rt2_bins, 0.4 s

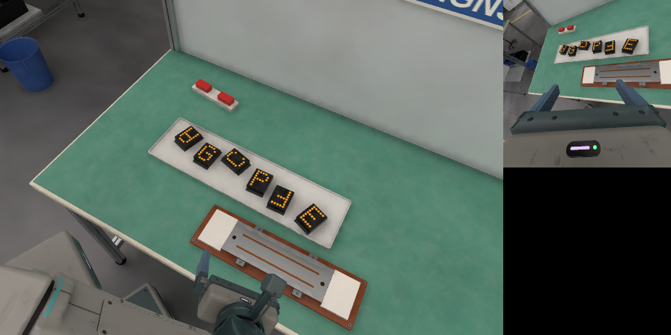R 415 -169 291, 42 64 -64, 57 -74 -36, 110. Base. Camera 312 -313 900, 35 42 -84, 80 -60 4

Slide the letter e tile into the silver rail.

0 128 129 128 128 128 128 0 152 128 121
